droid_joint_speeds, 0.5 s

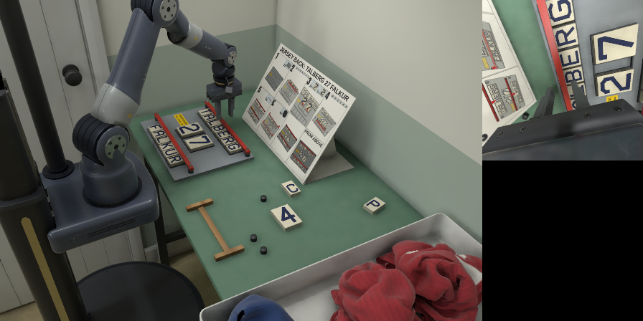R joints -24 44 83 0 53 112, 502 197 73, 0 0 -100, -100 -4 0, 35. Torso joints 480. Base. Camera -65 -1043 925, 36 71 -61, 89 -45 0

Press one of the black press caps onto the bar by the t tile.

[-0.11, 0.08, -0.17, 0.00, 0.10, -1.11, 0.68, 0.000, 0.000, 0.000, 0.000]
